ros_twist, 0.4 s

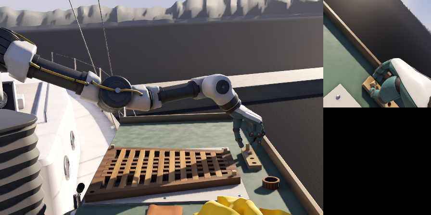R 574 -631 39, 0 0 -100, 80 -60 0, 24, tips 15 27 124, 24 66 125, 6 66 125, -10 40 66, -21 39 60. Base. Camera -566 -1253 448, 74 64 -21, 64 -77 -5

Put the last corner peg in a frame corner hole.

twist: {linear: {x: 0.000, y: 0.000, z: 0.000}, angular: {x: 0.00, y: 0.00, z: 0.00}}
gripper: {position: 0.014}
thumb: {thumb_x: 0.000, thumb_y: 0.015, thumb_z: 0.000}
index: {index_x: 0.001, index_y: -0.016, index_z: 0.000}
middle: {middle_x: 0.000, middle_y: -0.018, middle_z: 0.001}
ring: {ring_x: 0.000, ring_y: 0.000, ring_z: 0.000}
little: {little_x: 0.000, little_y: 0.000, little_z: 0.000}
cmd_vel: {linear: {x: 0.000, y: 0.000}, angular: {z: 0.000}}
